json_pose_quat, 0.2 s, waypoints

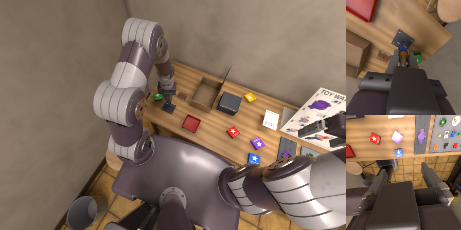R 306 -409 1152, 0 0 -100, 0 -100 0, 94. L 402 204 935, 0 0 -100, -27 96 0, 27. Base. Head 20 64. Camera -1 21 1628, 40 15 -90, 35 -94 0
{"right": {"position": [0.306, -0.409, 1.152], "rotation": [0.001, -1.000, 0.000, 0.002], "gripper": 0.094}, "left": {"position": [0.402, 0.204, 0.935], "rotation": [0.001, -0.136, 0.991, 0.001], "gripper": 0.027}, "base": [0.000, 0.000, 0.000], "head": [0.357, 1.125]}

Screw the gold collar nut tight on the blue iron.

{"right": {"position": [0.307, -0.409, 1.152], "rotation": [0.000, -1.000, 0.000, 0.001]}, "left": {"rotation": [0.005, -0.132, 0.991, 0.001], "gripper": 0.000}, "head": [0.354, 1.124]}
